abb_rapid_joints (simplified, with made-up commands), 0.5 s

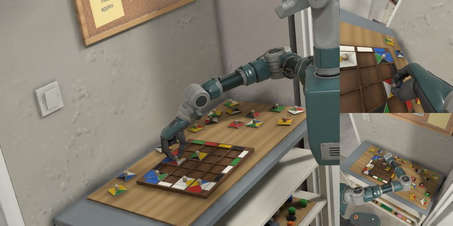R joints 74 65 -84 101 71 -47 19, 579 -241 872, 0 1 -100, 93 38 1, 5, tips 15 36 124, 24 57 126, 6 55 125, -10 42 58, -22 41 52. Torso joints 652. Base. Camera 43 1323 1691, 30 -88 -37, -95 -26 -16
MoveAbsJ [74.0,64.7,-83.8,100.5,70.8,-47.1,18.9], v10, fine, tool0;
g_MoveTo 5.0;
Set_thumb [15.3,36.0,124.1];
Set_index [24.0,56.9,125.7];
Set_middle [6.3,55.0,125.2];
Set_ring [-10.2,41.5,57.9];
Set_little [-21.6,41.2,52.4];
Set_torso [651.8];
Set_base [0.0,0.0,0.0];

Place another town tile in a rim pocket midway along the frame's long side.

MoveAbsJ [74.6,64.9,-83.4,100.7,71.6,-47.9,18.4], v10, fine, tool0;
g_MoveTo 10.4;
Set_thumb [15.3,33.7,124.2];
Set_index [24.0,59.7,125.8];
Set_middle [6.3,57.5,125.2];
Set_ring [-10.4,41.7,57.8];
Set_little [-21.0,40.7,52.6];
Set_base [-0.2,0.0,0.0];
